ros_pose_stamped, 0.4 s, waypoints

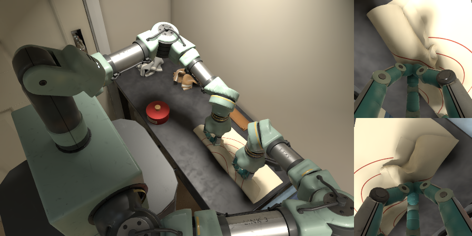R 461 -142 892, 0 0 -100, -100 -2 0, 0, tips 0 -6 146, 5 3 147, -5 3 146. L 459 18 893, 1 0 -100, 100 1 1, 0, tips 0 5 146, 5 -4 147, -6 -4 146. Base. Camera 36 -342 1732, 34 50 -80, 84 -55 2
right_pose: {position: {x: 0.4612, y: -0.1418, z: 0.8920}, orientation: {x: 0.712, y: -0.702, z: -0.002, w: 0.001}}
right_gripper: {position: 0.0000}
right_thumb: {thumb_x: 0.0000, thumb_y: -0.0056, thumb_z: 0.1460}
right_index: {index_x: 0.0050, index_y: 0.0033, index_z: 0.1469}
right_middle: {middle_x: -0.0054, middle_y: 0.0033, middle_z: 0.1462}
left_pose: {position: {x: 0.4586, y: 0.0181, z: 0.8926}, orientation: {x: 0.704, y: 0.710, z: 0.003, w: 0.002}}
left_gripper: {position: 0.0000}
left_thumb: {thumb_x: 0.0000, thumb_y: 0.0053, thumb_z: 0.1462}
left_index: {index_x: 0.0050, index_y: -0.0036, index_z: 0.1466}
left_middle: {middle_x: -0.0055, middle_y: -0.0035, middle_z: 0.1464}
base: {forward: 0.0000, left: 0.0000, turn_left: 0.000}

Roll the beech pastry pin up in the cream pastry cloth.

right_pose: {position: {x: 0.4742, y: -0.1414, z: 0.8908}, orientation: {x: 0.713, y: -0.702, z: -0.002, w: 0.001}}
right_gripper: {position: 0.0265}
right_thumb: {thumb_x: 0.0000, thumb_y: 0.0146, thumb_z: 0.1320}
right_index: {index_x: -0.0220, index_y: -0.0124, index_z: 0.1242}
right_middle: {middle_x: 0.0201, middle_y: -0.0111, middle_z: 0.1249}
left_pose: {position: {x: 0.4719, y: 0.0187, z: 0.8904}, orientation: {x: 0.704, y: 0.710, z: 0.002, w: 0.001}}
left_gripper: {position: 0.0261}
left_thumb: {thumb_x: 0.0000, thumb_y: -0.0149, thumb_z: 0.1328}
left_index: {index_x: -0.0218, index_y: 0.0121, index_z: 0.1250}
left_middle: {middle_x: 0.0203, middle_y: 0.0119, middle_z: 0.1250}
